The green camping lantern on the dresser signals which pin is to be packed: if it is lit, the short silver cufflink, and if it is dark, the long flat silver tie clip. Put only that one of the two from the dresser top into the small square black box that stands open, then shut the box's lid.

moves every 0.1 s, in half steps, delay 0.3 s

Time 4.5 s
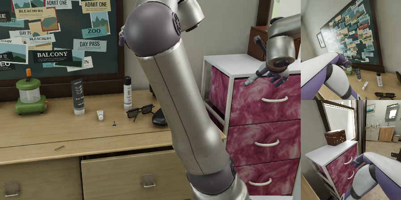C523 R599593519468575558587499550106t516488636i528615637m506616638r482616634 L495559500489583555581539457106t517512636i528385637m506384638r482384634

hold
Lm500501500
Lm500519500r501510502
Lm500542495r504541499
Lm500564476r506569479
Li500501500m500558461r505567459
Lr503539464
Lm500512483r501514480
Lm500503495r500505490
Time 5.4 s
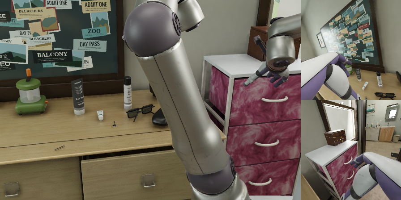C523 R599593519468575558587499550106t516488636i528615637m505616638r482616634 L495559500489583555581539457082t517512636i528385637m505442624r487442624

Li500501500r500503492
L489508501500500503500t500494501i499509501
L473520505502498507500t500489501i499514501r500501497
L448536508506498512500t500487501i499514501
L429552510506500515500t500488500i499512498
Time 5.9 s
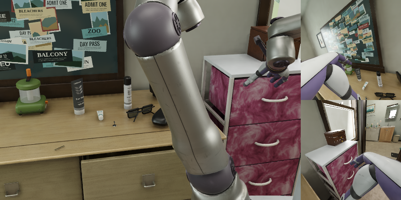C523 R599593519468575558587499550106t516488636i528615637m505616638r482616634 L494560500488583555581540457068t517511636i528389638m505464599r489469590

L415568507502502514500t500490498i499511490
L411578503497504513500t500490492i499511482
L408584501494506508500t500488483i499511479
L410584501490506503500t500488482i499511486
L412586499487508497500t500489486i499510493
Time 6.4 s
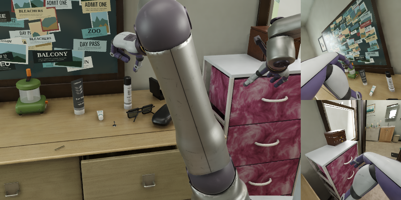C523 R599593519468575558587499550106t516488636i528615637m506616638r482616634 L477573502480580557576550458040t517493636i526409632m506464599r489469589

L414590496485508493500t500491492i499509498
L412592492481508488500t500490495
L416590490481510485500t500490498i500505500
L417592486480508484500t500496499i500505500
L421592481478508483500t500498500
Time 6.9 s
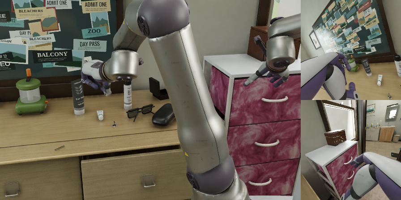C523 R599593519468575558587499550106t516488636i528615637m506616638r482616634 L454596501486586549573543446013t517474614i525426614m505464599r489469589

L420592475478508480500
L421594471476506479500t500498500
L428588469475504480500t500501499i500502499m500500499r500500499
L435582469475504483500t501498498i500505497m500501496r500501496
L445566472478502485500t500500499i500501500m500499500r500500499
